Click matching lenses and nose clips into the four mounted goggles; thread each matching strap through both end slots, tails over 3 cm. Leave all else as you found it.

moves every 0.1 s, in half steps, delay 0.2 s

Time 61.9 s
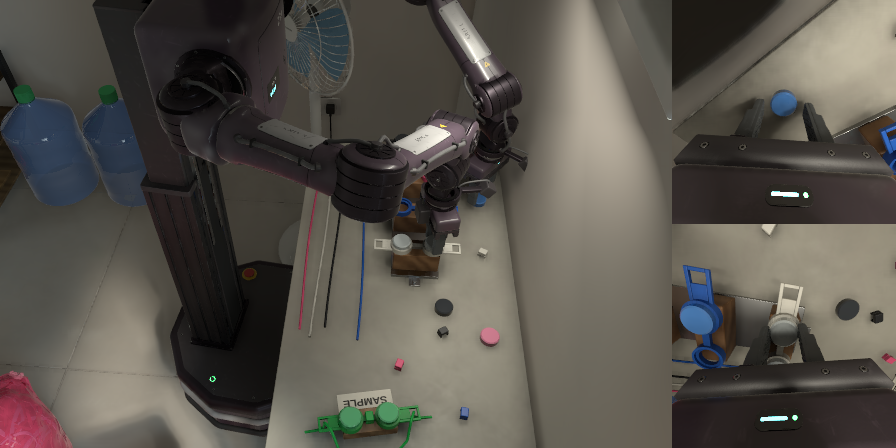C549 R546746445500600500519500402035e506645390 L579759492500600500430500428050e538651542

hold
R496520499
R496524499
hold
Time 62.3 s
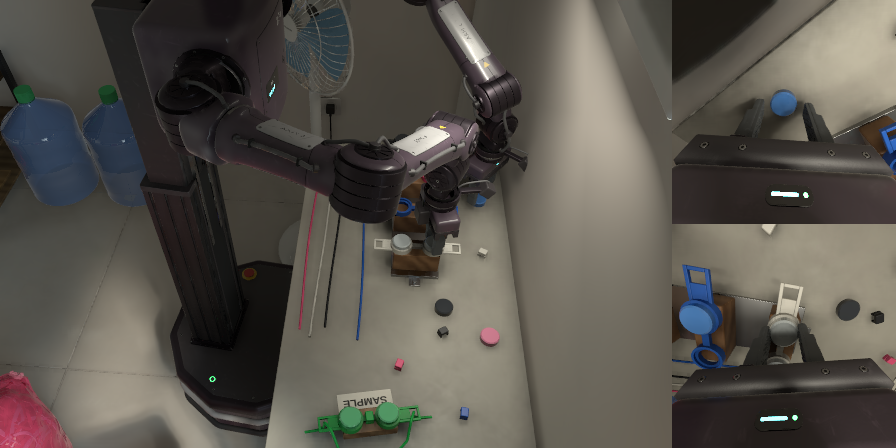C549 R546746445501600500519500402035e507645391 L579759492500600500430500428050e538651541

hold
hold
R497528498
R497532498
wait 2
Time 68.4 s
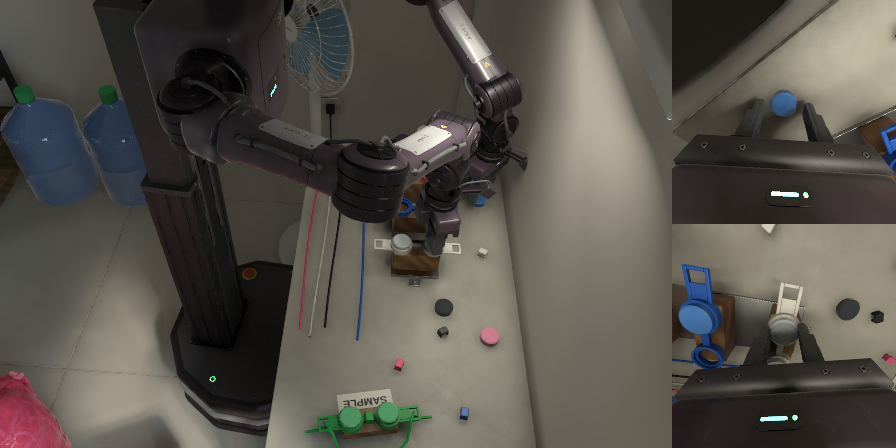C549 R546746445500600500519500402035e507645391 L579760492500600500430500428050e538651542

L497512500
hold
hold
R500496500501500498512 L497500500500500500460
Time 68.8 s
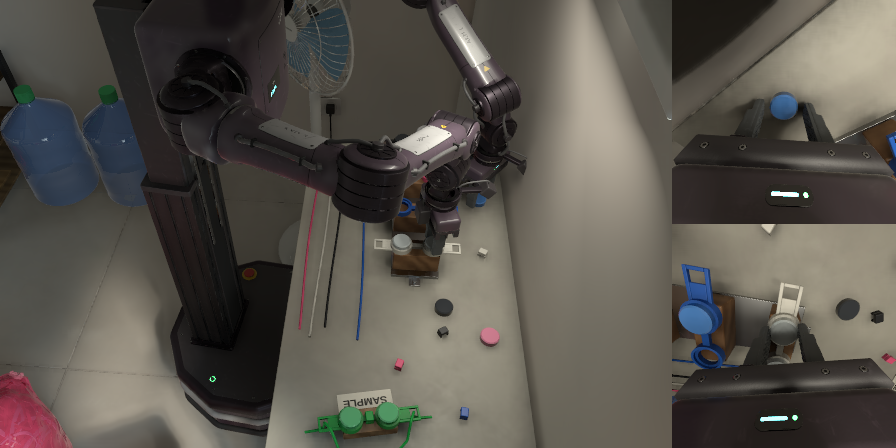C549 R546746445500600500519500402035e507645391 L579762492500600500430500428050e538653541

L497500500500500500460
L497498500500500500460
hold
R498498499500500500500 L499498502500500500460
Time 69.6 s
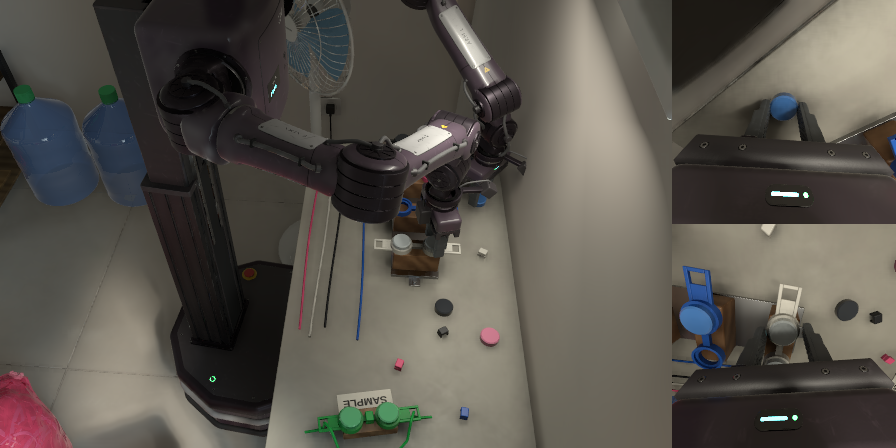C549 R546746445500600500519500402047e507645391 L579762492500600500430500428035e538653541

hold
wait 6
R500472497 L496472502
R506450487500500500503 L494442501
R523456457 L486416495
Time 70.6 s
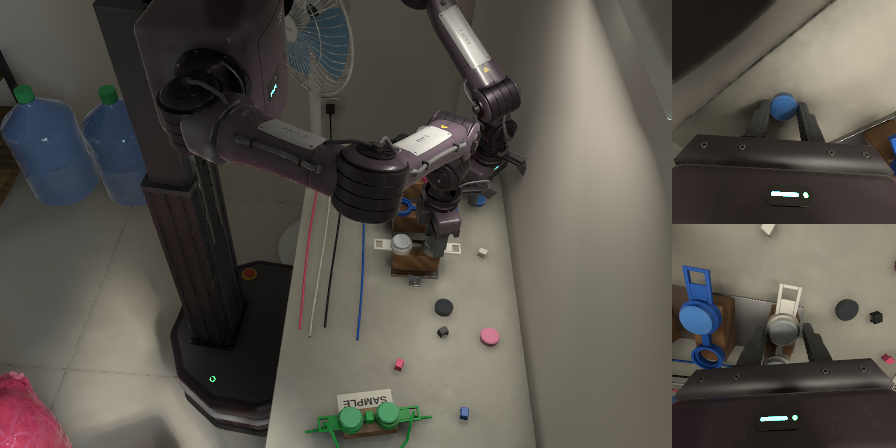C549 R546744444500600500519500402047e506644390 L579760492500600500430500428035e538651542

R538476426 L471408489e497446515
R546490410e486486482 L451416480
R549498407 L429432469
R551500411 L413456463
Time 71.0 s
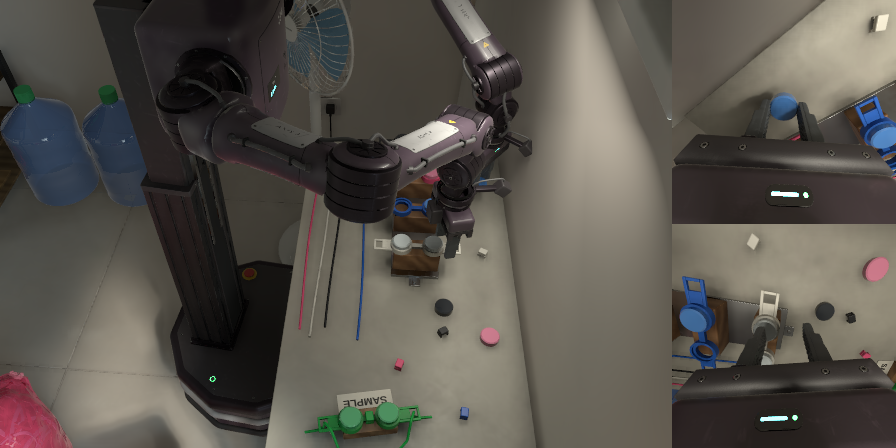C549 R554738430500600500519500402050e502640385 L572742489500600500430500428035e537640547

R548506411 L404480462
R546522415 L400494461
R543542422 L400502458e503502475
R532564441 L401510460
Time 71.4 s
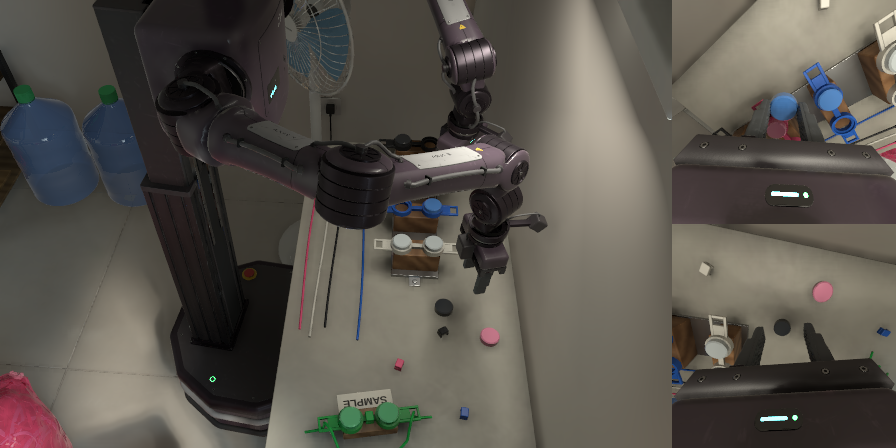C549 R564739413500600501519501402050e502641384 L555736482500600500430500428035e537638547

R521578461 L411518464
R508572481 L434528475
R500556497 L460534487
R498528503e510516517 L481524496
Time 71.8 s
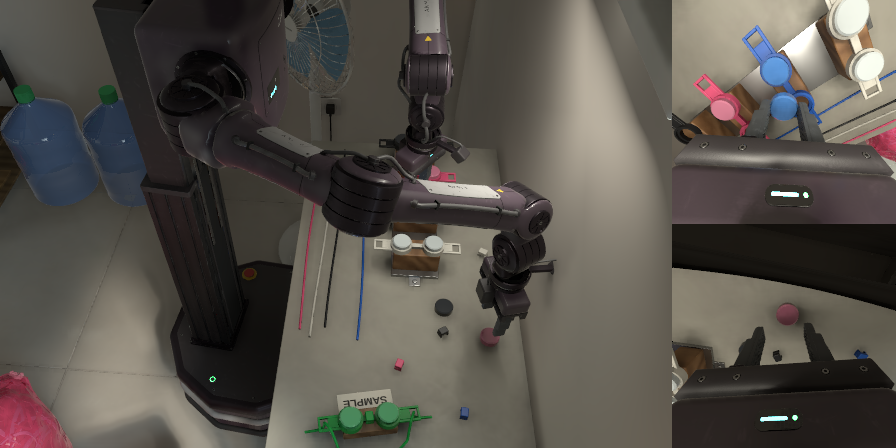C549 R571756400500600501519501402050e505651388 L534740473500600500430500428035e538641540

R499506504498500499500
hold
R496498502
hold
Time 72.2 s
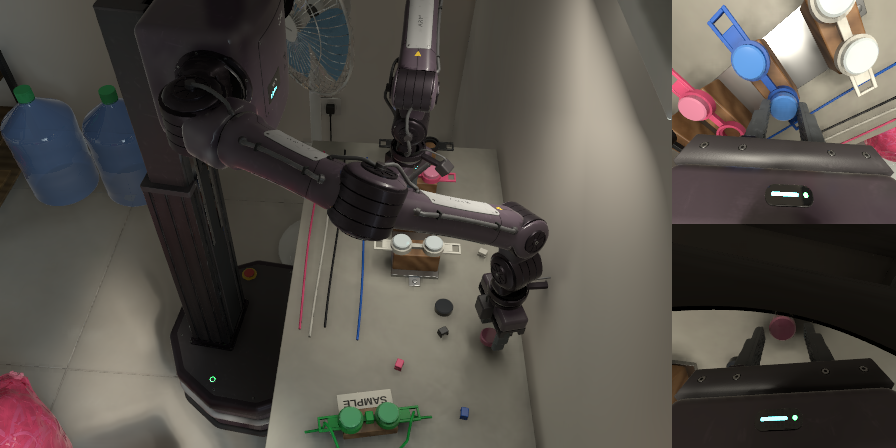C549 R571760400500600500519500402050e506653390 L532743472500600500430500428035e538643539

hold
R498496503 L500498500
hold
L499498502
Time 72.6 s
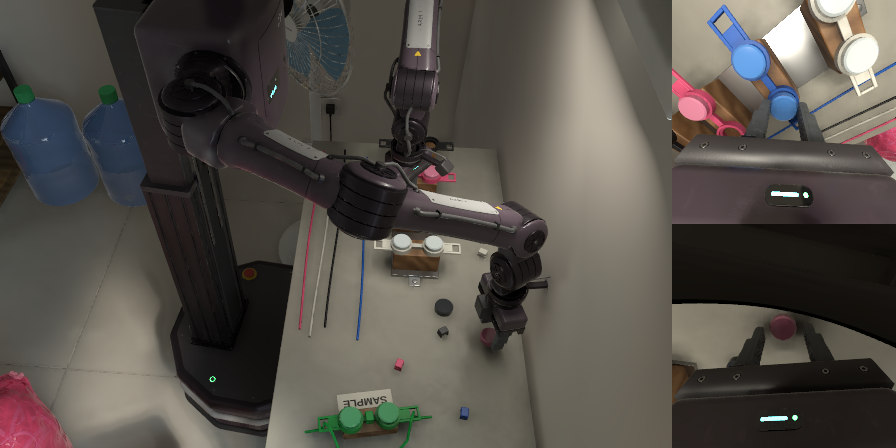C549 R571760400500600500519500402050e506653390 L532743472500600500430500428035e538643539

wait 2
L499502504
L499506504
L500508503
L499510502
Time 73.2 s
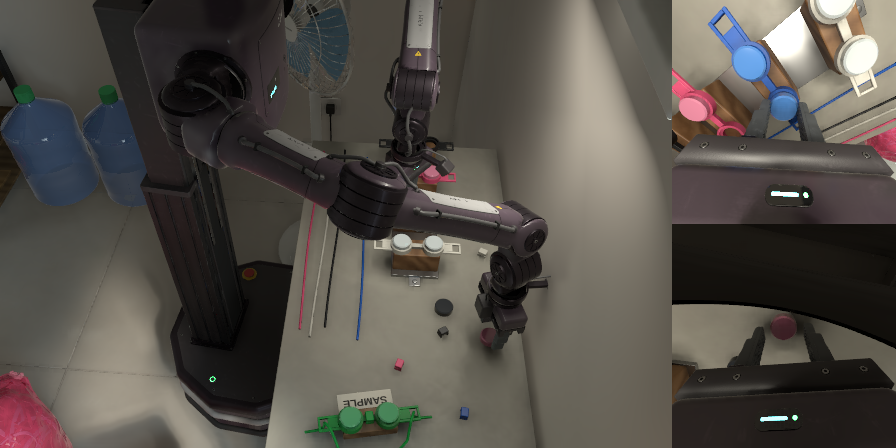C549 R571759400500600500519500402050e506653390 L532744472500600500430500428035e538643539

L499516502
L499524502
L499534502
L499544502
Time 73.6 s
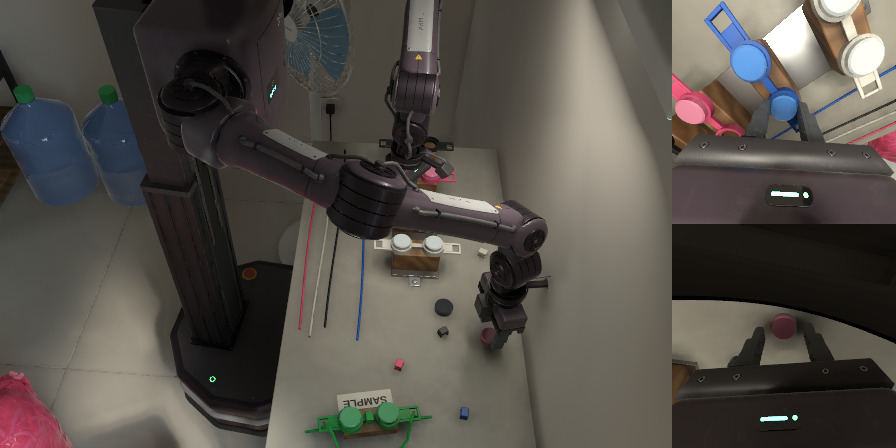C549 R571759401500600500519500402050e506652390 L532745472500600500430500428035e538644538

L499540502
hold
hold
L499524502
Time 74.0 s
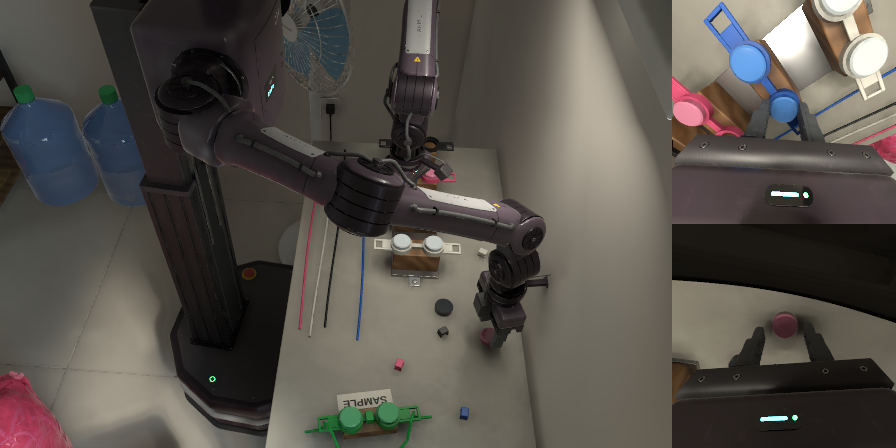C549 R571759401500600500519500402050e506653391 L532746472501600500430500429035e538645538

L499512502e500502497
L499504502500498500500
L499498502
L499496502
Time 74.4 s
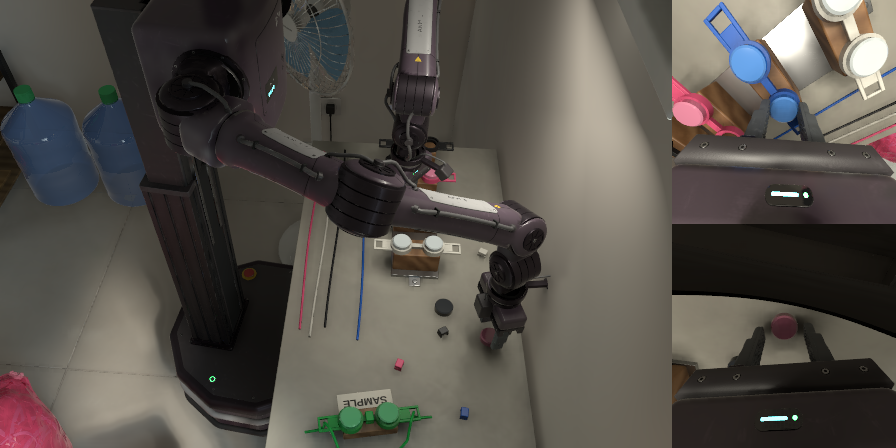C549 R571760400500600500519500402050e506653390 L532746472500600500430500429035e538645538

hold
hold
hold
R496504502
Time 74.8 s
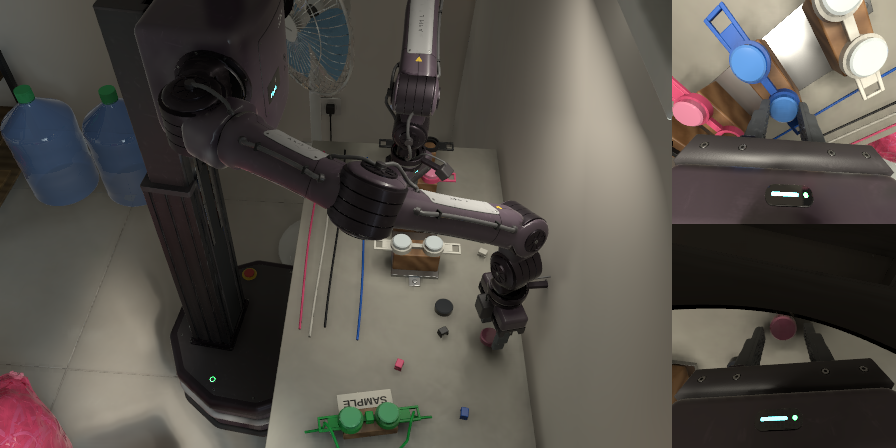C549 R571759400500600500519500402050e506652390 L532746472500600500430500428035e538645538

R496512502
R496514502
R496512502
R496506502
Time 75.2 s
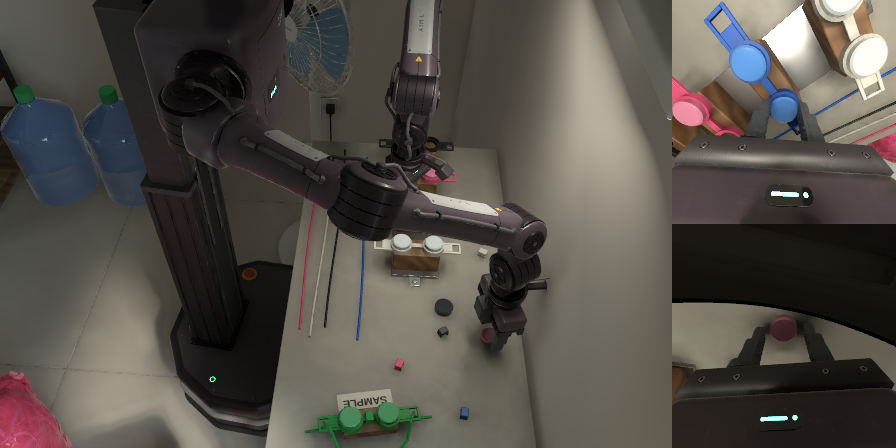C549 R571762401500600500519500402050e506654390 L532746472500600500430500428035e538645538

hold
hold
R497498500500500500460 L499496502500500500512
R497498500500500500460
R496498502500500500460
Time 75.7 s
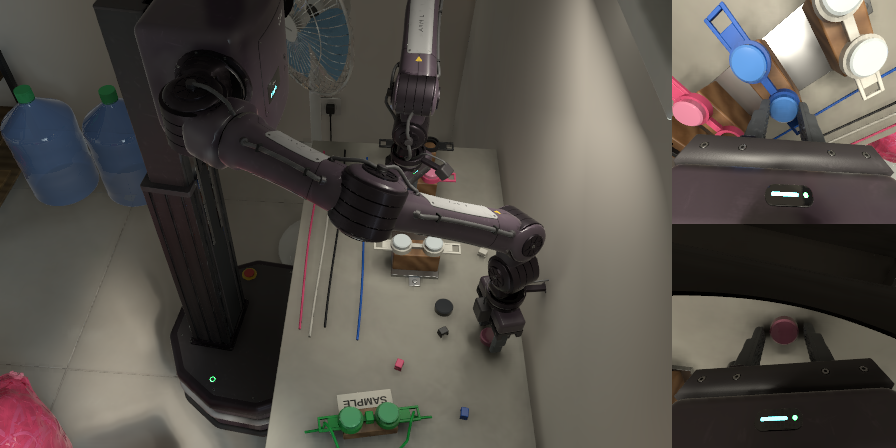C549 R571762400500600500519500402050e506654390 L532746472500600500430500428035e538645538

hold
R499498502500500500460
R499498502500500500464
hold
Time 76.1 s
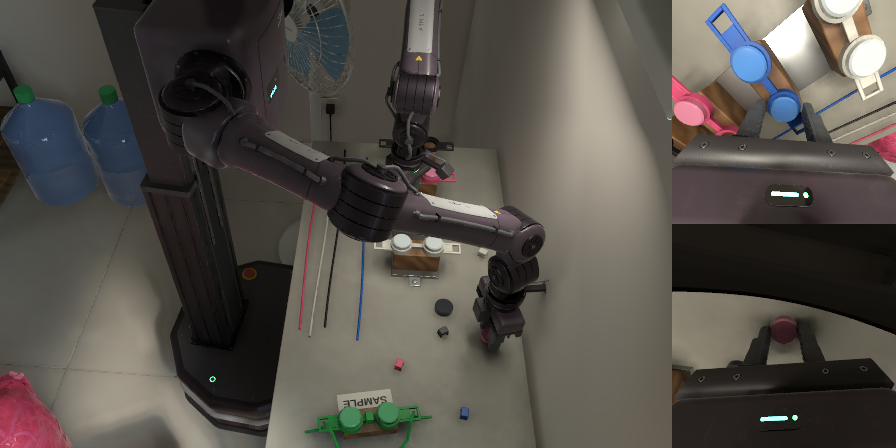C549 R571762400500600500519500402035e506655391 L532746472500600500430500428047e538644538

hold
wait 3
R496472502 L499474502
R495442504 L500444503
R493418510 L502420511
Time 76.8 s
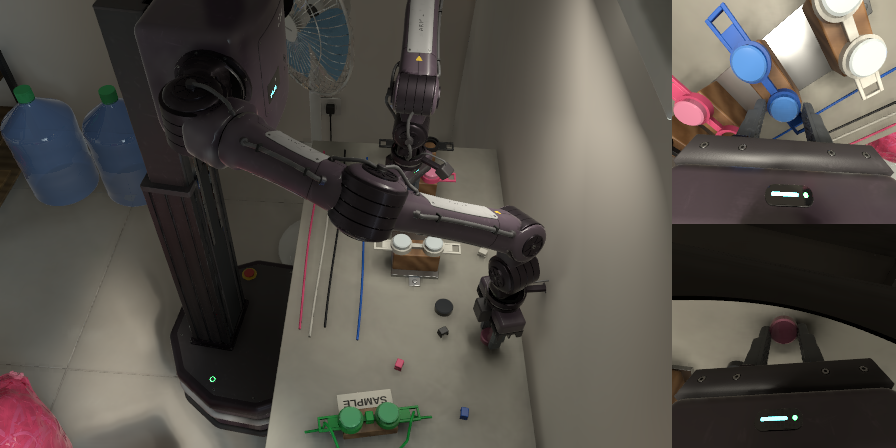C549 R571758401500600500519500402035e506653390 L532742472500600500430500428047e538643539

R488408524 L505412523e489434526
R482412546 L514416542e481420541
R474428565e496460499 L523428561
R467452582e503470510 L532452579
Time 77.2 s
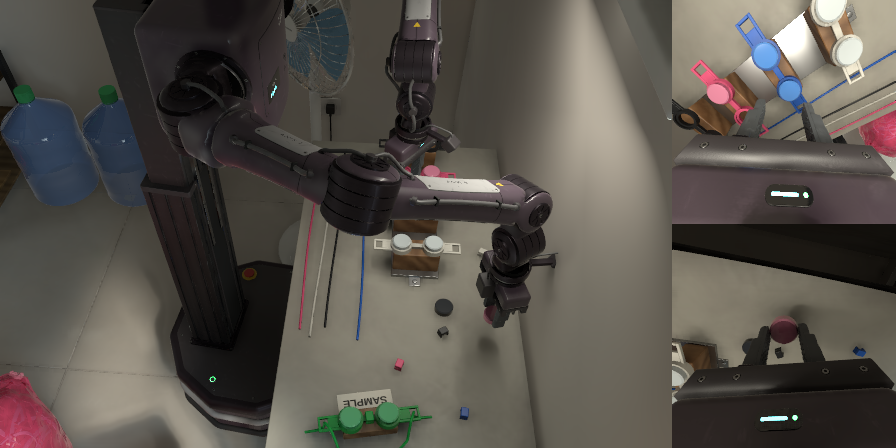C549 R568740408501600500519500402035e503643385 L535724478500600500430500428047e535630546

R466472593 L540474589e473468576
R462488598 L542488593e470474570
R461496597500500500500 L540494592e472492571
R461500597 L537500593e471504568
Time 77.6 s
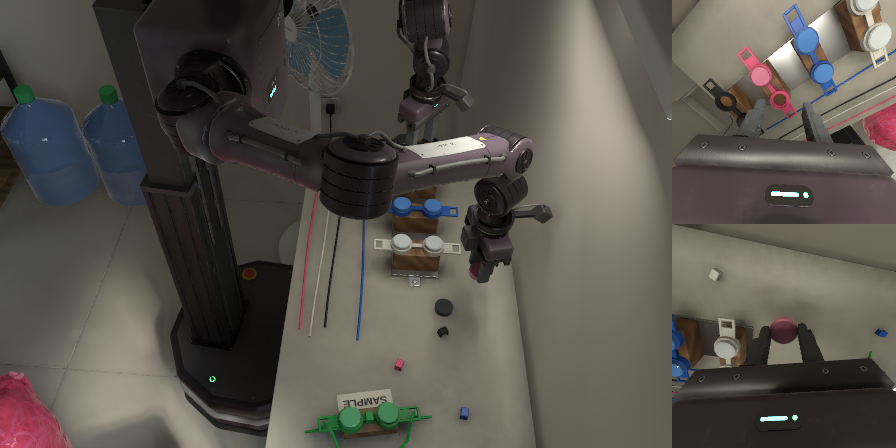C549 R561735428500600500519500402035e504638387 L544718498500600499430499428047e529622564

R461500597 L540500592
R461500597 L540498592
R461498597 L539498591
R461498597e526488560 L539498591
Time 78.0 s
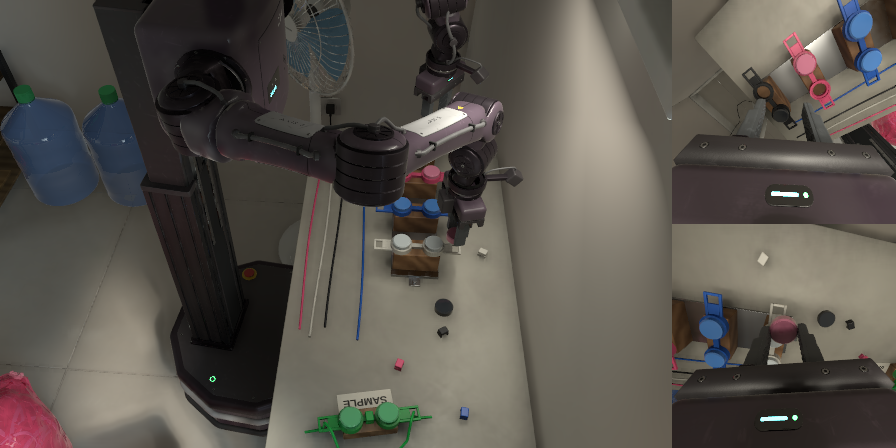C549 R553735447500600500519500402035e508639394 L552718516500600499430499428047e522624579

R460500594e524482566 L538500585
R460500594 L529500570
R460500594 L520498548e488500514
R461500593 L510496524
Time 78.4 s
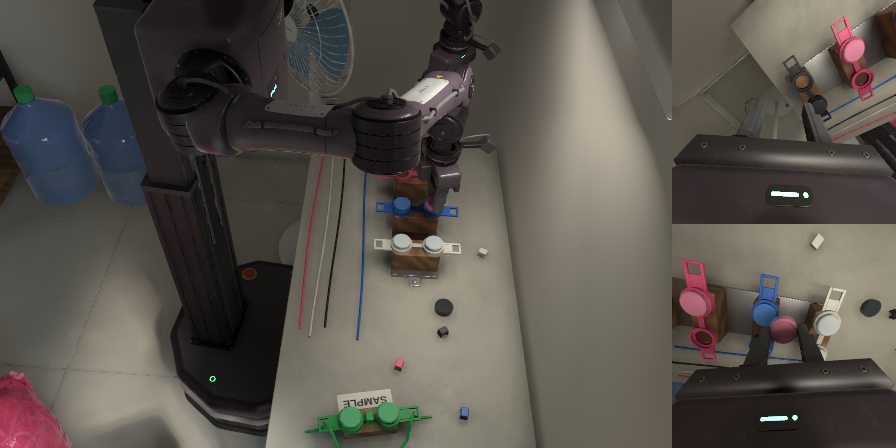C549 R544735472500600500519500402035e513638408 L561719536500600499430499428047e515627589

R461504593
R463512591
R466520583
R476530559e503520558
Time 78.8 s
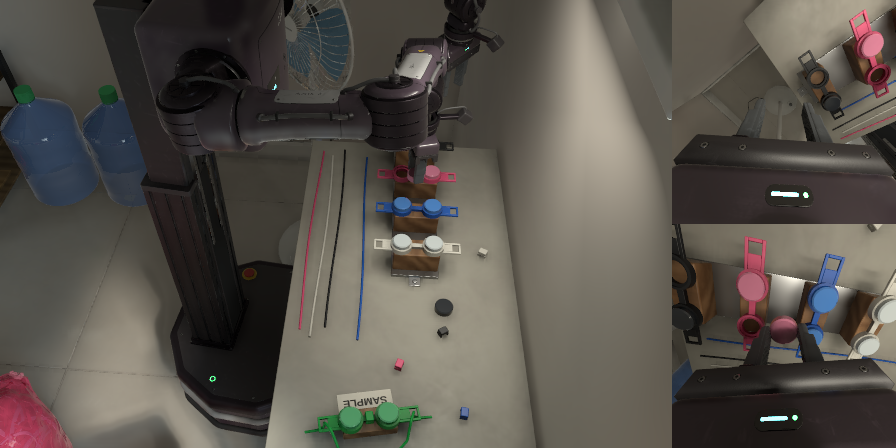C549 R536737493500600500519500402035e517642424 L562718538500600500430500428047e514626590

R485536531
R493524510
hold
hold
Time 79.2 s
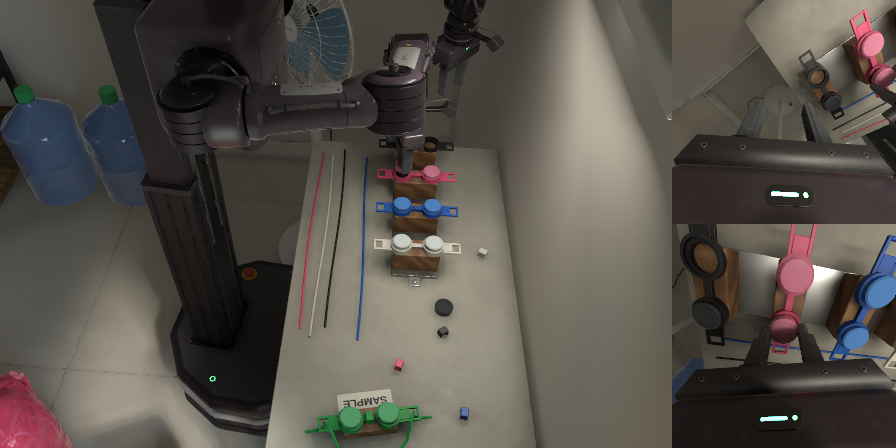C549 R534743499500600500519500402035e517646433 L562718538500600500430500428047e514626590

hold
hold
hold
hold
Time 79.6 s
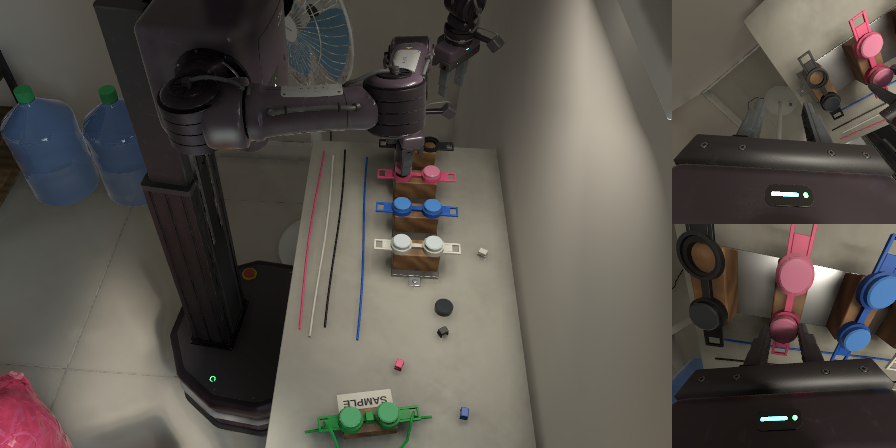C549 R534743499500600500519500402035e517646433 L562718538500600500430500428047e514626590

R498500496 L498498496
hold
L497498498
hold
hold
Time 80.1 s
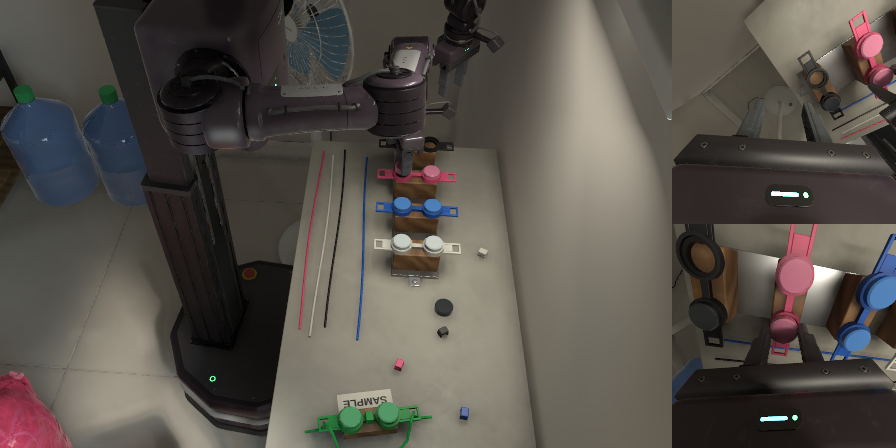C549 R534743499500600500519500402035e517646432 L562718538500600500430500428047e514626590

R497500498
R497504498 L497498498
R497508498
R497512498
R497516498
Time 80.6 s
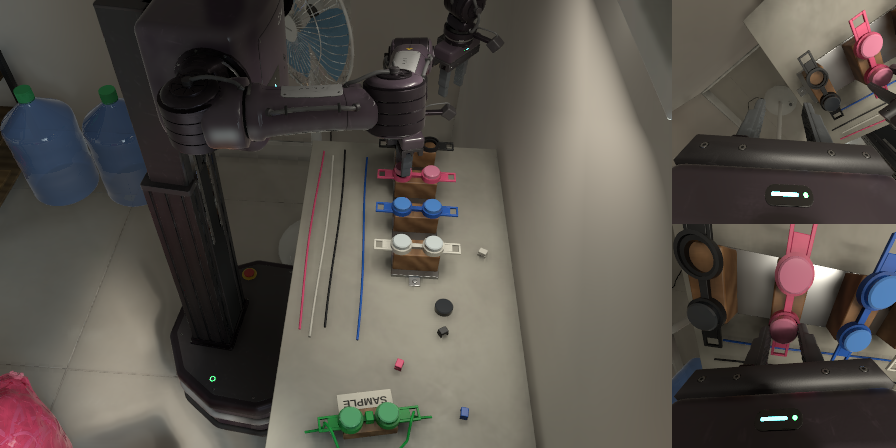C549 R533744499500600500519500402035e517646432 L562718538500600500430500428047e514626590

R498522499
R498532499
R498542499
R498540499
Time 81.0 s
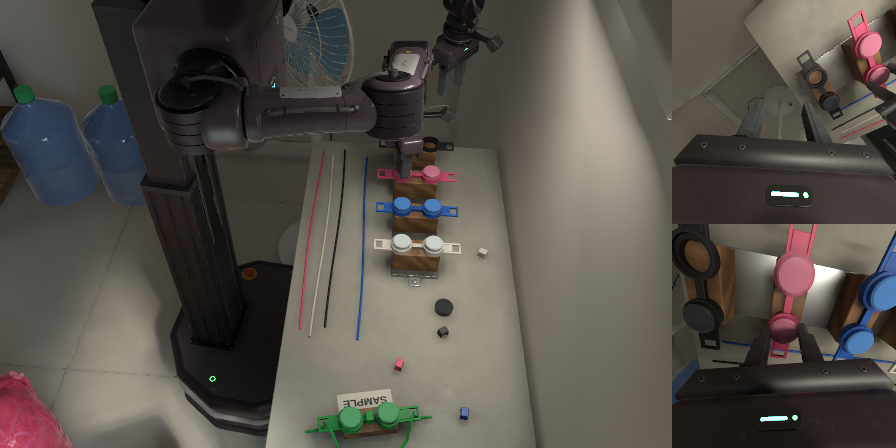C549 R533746499501600500519500402036e517648433 L561718537500600500430500428047e515626590

hold
hold
R498524499
R498512499
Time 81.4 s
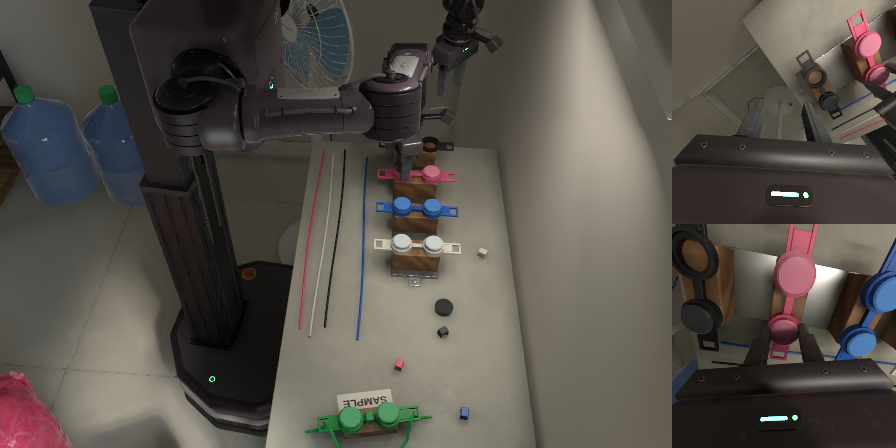C549 R533746499500600500519500402035e517648433 L561718537500600500430500428047e515626589

R498502499
R498496499
R498494499
hold
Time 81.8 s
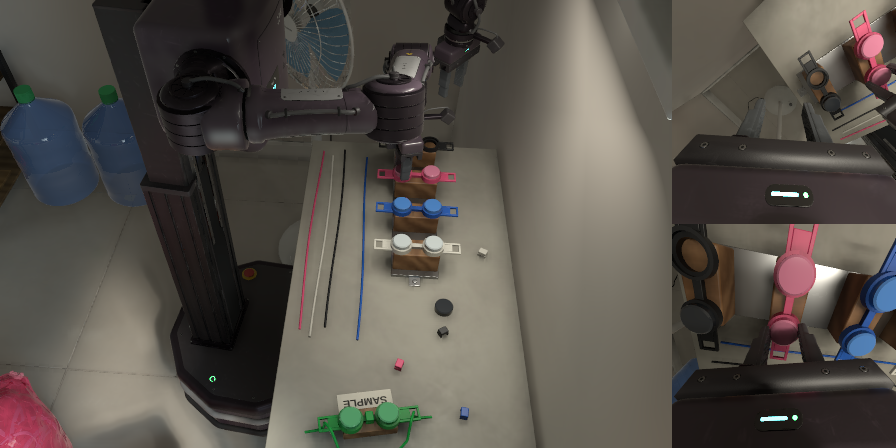C549 R533746499500600500519500402035e517648432 L562719538500600500430500428047e514626590

hold
hold
R497498498
hold
R497498498500500500500
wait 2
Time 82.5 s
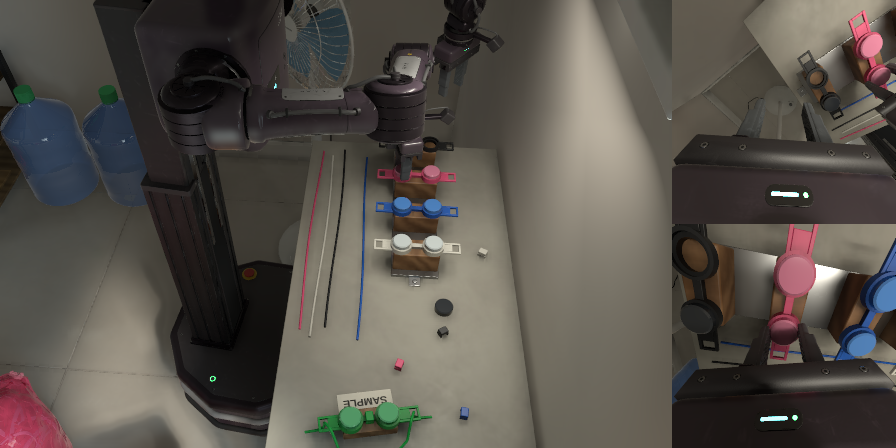C549 R533746499500600500519500402035e517648432 L562718538500600500430500428047e514626590

hold
hold
hold
R497498498500500500512
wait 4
R498488499 L511498498
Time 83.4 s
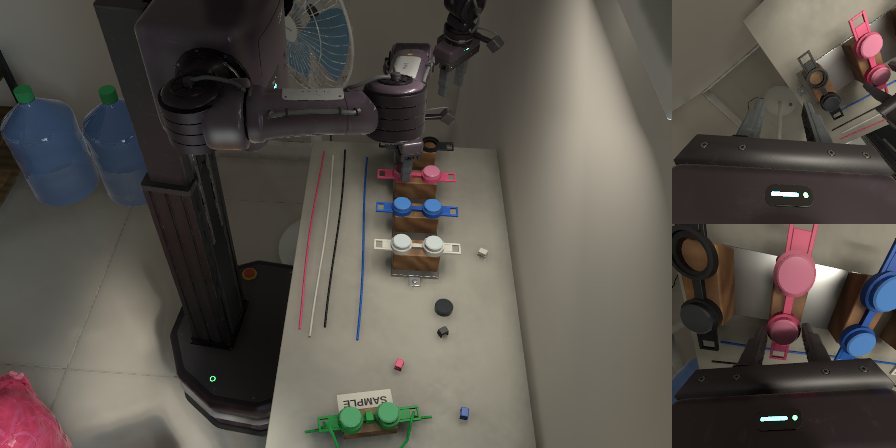C549 R533746498500600500519500402047e517648432 L562718538500600500430500428047e514626590

R500472500 L530498496
R500466500 L541498494
R498468499498500499500 L541500494
R497478498 L528500495
